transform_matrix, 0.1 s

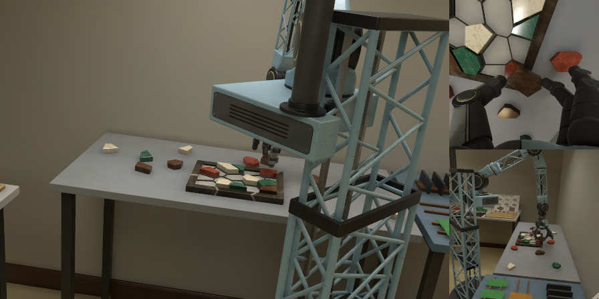R 479 -344 83, 4 -1 -100, 83 -55 4, 71, tips 0 -48 176, 30 95 176, 0 46 178, -30 98 175. Base. Camera -647 968 681, 68 -66 -33, -67 -74 11
matrix: 0.552 0.833 0.038 0.479 0.834 -0.552 -0.006 -0.344 0.016 0.035 -0.999 0.083; gripper: 0.071; thumb: 0.000 -0.048 0.176; index: 0.030 0.095 0.176; middle: 0.000 0.046 0.178; ring: -0.030 0.098 0.175
base: 0.000 0.000 0.000

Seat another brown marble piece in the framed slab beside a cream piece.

matrix: 0.755 0.655 0.035 0.486 0.656 -0.755 -0.007 -0.280 0.022 0.029 -0.999 0.084; gripper: 0.056; thumb: 0.000 -0.040 0.175; middle: 0.000 0.033 0.176; ring: -0.030 0.094 0.176
